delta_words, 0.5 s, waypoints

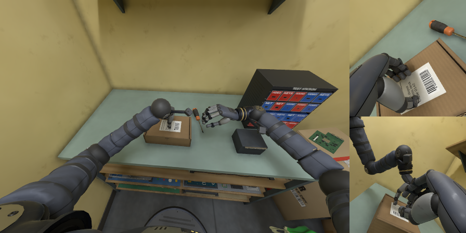R 148 407 352, -78 63 -7, -63 -77 7, 19, tips 15 30 124, 21 63 125, 4 63 126, -12 64 122, -27 66 109. L -23 476 418, 0 100 0, -11 0 -99, 45, tips 15 -17 124, 21 -77 125, 4 -77 125, -12 -77 121, -28 -79 109. Base. Head 7 46. Camera 576, 0 72 70, 100 0 0

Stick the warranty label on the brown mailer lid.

R right 2 up 1 near 2 tipaway 0 close 1t500500500i500500500m500500500r500499499l500499500 L right 4 down 5 tipaway 0 open 1t500500500i500500500m500500500r500500500l500500500 B500500500
